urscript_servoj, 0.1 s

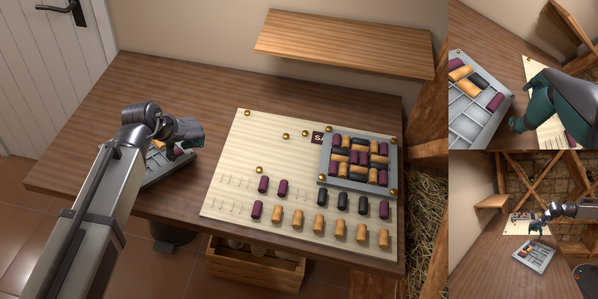R joints 11 94 132 -23 -63 40, 739 -189 929, 2 0 -100, 69 -72 1, 40, tips 15 5 122, 15 86 123, 6 35 84, -8 30 76, -18 31 68. Torso joints 584. Base. Camera 42 -300 1725, 66 1 -75, 1 -100 0
servoj([0.1966, 1.6412, 0.132, -0.3928, -1.1029, 0.6921])
rq_move(144)
set_thumb([0.015, 0.005, 0.122])
set_index([0.015, 0.086, 0.123])
set_middle([0.006, 0.035, 0.084])
set_ring([-0.008, 0.030, 0.076])
set_little([-0.018, 0.031, 0.068])
set_torso([0.584])
set_base([0.000, 0.000, 0.0000])

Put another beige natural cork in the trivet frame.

servoj([0.2991, 1.6448, 0.103, -0.2800, -1.0217, 0.4823])
rq_move(148)
set_thumb([0.015, 0.008, 0.122])
set_index([0.015, 0.087, 0.123])
set_middle([0.006, 0.036, 0.086])
set_ring([-0.008, 0.031, 0.077])
set_little([-0.018, 0.032, 0.070])
set_base([0.000, 0.000, 0.0001])
